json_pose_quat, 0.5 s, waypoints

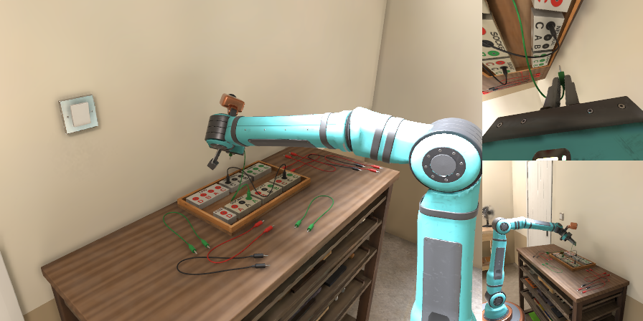R 782 129 167, 64 -49 -59, 70 70 17, 10. Base. Camera -187 695 632, 77 -48 -41, -54 -84 -1
{"arm": {"position": [0.782, 0.129, 0.167], "rotation": [0.442, 0.375, 0.808, -0.101], "gripper": 0.010}, "base": [0.000, 0.000, 0.000]}

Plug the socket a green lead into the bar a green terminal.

{"arm": {"position": [0.803, 0.051, 0.156], "rotation": [0.462, 0.334, 0.800, -0.189], "gripper": 0.000}}
